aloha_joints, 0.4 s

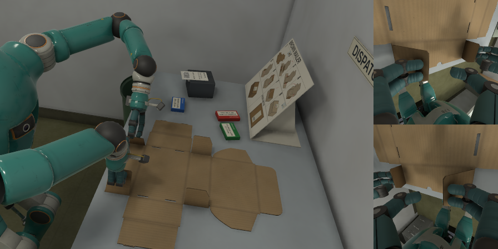R joints 133 74 -99 118 -61 46 -29, 460 -53 868, -1 53 -85, 0 -85 -53, 42, tips 0 -32 130, 12 26 130, -12 27 130. L joints 112 79 -76 120 -65 53 -31, 459 78 866, -1 -59 -81, 1 -81 59, 42, tips 0 32 130, 12 -27 130, -12 -28 130. Torso joints 336. Base. Camera 636 -742 1537, -1 81 -58, 99 10 12
[1.949, 1.387, -1.323, 2.086, -1.136, 0.917, -0.541, 0.34, 0.000, 0.032, 0.130, 0.012, -0.027, 0.130, -0.012, -0.028, 0.130, 2.326, 1.289, -1.735, 2.065, -1.064, 0.796, -0.514, 0.33, 0.000, -0.032, 0.130, 0.012, 0.026, 0.130, -0.012, 0.027, 0.130, 0.336, 0.000, 0.000, 0.000]

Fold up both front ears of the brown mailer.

[1.645, 1.413, -1.212, 2.073, -0.907, 0.639, -0.914, 0.36, 0.000, 0.032, 0.129, 0.012, -0.031, 0.132, -0.012, -0.031, 0.131, 1.942, 1.359, -1.547, 2.075, -0.831, 0.501, -0.934, 0.36, 0.000, -0.032, 0.129, 0.012, 0.030, 0.132, -0.012, 0.030, 0.131, 0.336, 0.000, 0.000, 0.000]
